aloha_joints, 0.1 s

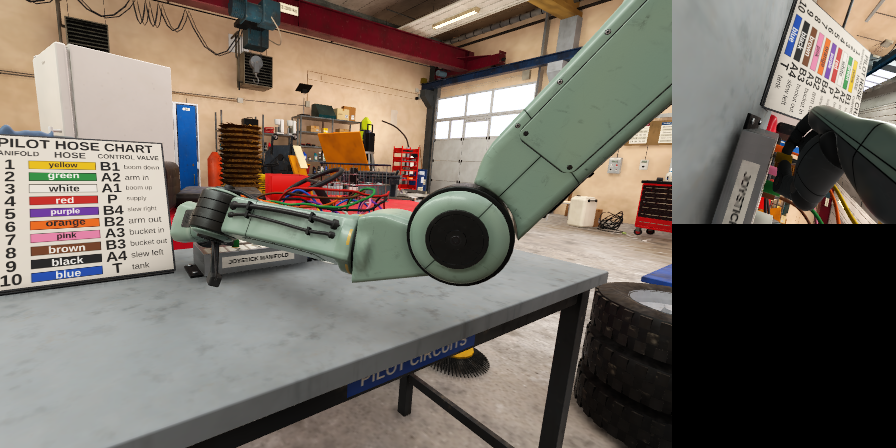R joints -22 30 64 -64 -41 -4, 841 122 925, 56 -74 -38, 82 56 10, 1, tips 21 41 128, 25 68 130, 8 55 75, -13 52 67. Torso joints 650. Camera 133 435 1100, 71 -68 -18, -69 -73 4
[-0.382, 0.524, 1.114, -1.109, -0.712, -0.077, 0.01, 0.021, 0.041, 0.128, 0.025, 0.068, 0.130, 0.008, 0.055, 0.075, -0.013, 0.052, 0.067, 0.650]

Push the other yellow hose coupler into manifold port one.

[-0.378, 0.518, 1.075, -1.181, -0.676, 0.031, 0.00, 0.026, 0.064, 0.115, 0.029, 0.047, 0.116, 0.008, 0.055, 0.075, -0.013, 0.052, 0.067, 0.649]
